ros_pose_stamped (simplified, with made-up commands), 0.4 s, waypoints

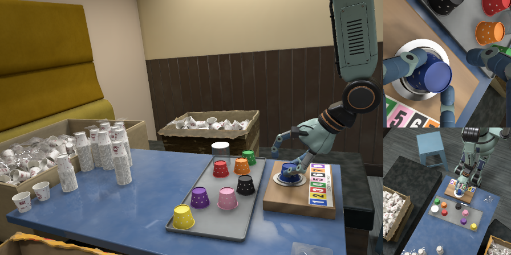R 447 97 77, 65 -3 -76, 33 -89 33, 50, tips 0 -34 147, 28 16 147, -29 17 147. Camera 284 823 419, 50 -81 -29, -86 -49 -10
pose: {position: {x: 0.4470, y: 0.0971, z: 0.0767}, orientation: {x: 0.912, y: 0.217, z: 0.334, w: 0.099}}
gripper: {position: 0.0504}
thumb: {thumb_x: 0.0000, thumb_y: -0.0336, thumb_z: 0.1471}
index: {index_x: 0.0281, index_y: 0.0162, index_z: 0.1466}
middle: {middle_x: -0.0289, middle_y: 0.0172, middle_z: 0.1470}

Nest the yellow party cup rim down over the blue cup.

pose: {position: {x: 0.4528, y: 0.1080, z: 0.0961}, orientation: {x: 0.911, y: 0.221, z: 0.335, w: 0.097}}
gripper: {position: 0.0686}
thumb: {thumb_x: 0.0000, thumb_y: -0.0429, thumb_z: 0.1467}
index: {index_x: 0.0366, index_y: 0.0207, index_z: 0.1466}
middle: {middle_x: -0.0363, middle_y: 0.0212, middle_z: 0.1471}
